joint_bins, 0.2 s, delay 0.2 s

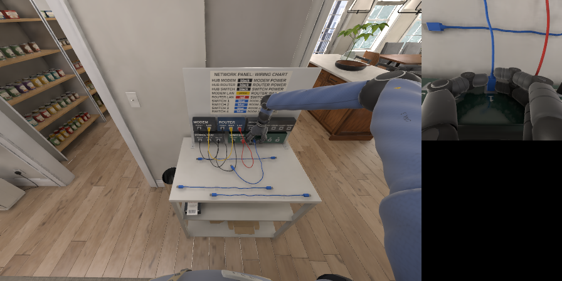R joints 97 36 -124 79 -57 8 45, 911 -332 79, 9 3 -100, -1 100 3, 10, tips 0 -18 158, 15 12 159, -15 17 160. Torso joints 846. Base. Head 0 42. Camera 142 -7 808, 74 0 -67, 0 -100 0

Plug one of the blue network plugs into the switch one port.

128 128 128 128 128 128 128 33 128 128 128 128 127 127 128 128 128 128 128 128 128 128 128
